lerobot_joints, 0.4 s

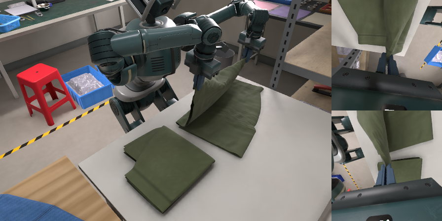R joints 132 29 -109 98 -45 93 -29, 381 -100 1031, -16 1 -99, 99 3 -16, 3. L joints 134 75 -117 122 -67 105 -42, 317 329 947, -14 3 -99, -99 -2 14, 7. Torso joints 268. Base. Camera 850 -671 1525, -58 51 -63, 69 72 -4
{"right_j1.pos": 132.3, "right_j2.pos": 28.7, "right_j3.pos": -108.7, "right_j4.pos": 97.7, "right_j5.pos": -45.2, "right_j6.pos": 93.2, "right_j7.pos": -28.9, "right_grip.pos": 2, "left_j1.pos": 134.0, "left_j2.pos": 74.9, "left_j3.pos": -116.6, "left_j4.pos": 122.4, "left_j5.pos": -67.4, "left_j6.pos": 104.6, "left_j7.pos": -42.1, "left_grip.pos": 6, "t1.pos": 268.3, "forward.pos": 0.0, "left.pos": 0.0, "turn_left.pos": 0.0}

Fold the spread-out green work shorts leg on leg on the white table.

{"right_j1.pos": 127.2, "right_j2.pos": 24.3, "right_j3.pos": -111.0, "right_j4.pos": 89.6, "right_j5.pos": -47.5, "right_j6.pos": 92.5, "right_j7.pos": -34.7, "right_grip.pos": 4, "left_j1.pos": 130.9, "left_j2.pos": 72.3, "left_j3.pos": -117.9, "left_j4.pos": 119.0, "left_j5.pos": -69.8, "left_j6.pos": 102.7, "left_j7.pos": -43.3, "left_grip.pos": 4, "t1.pos": 268.5, "forward.pos": 0.0, "left.pos": 0.0, "turn_left.pos": 0.0}
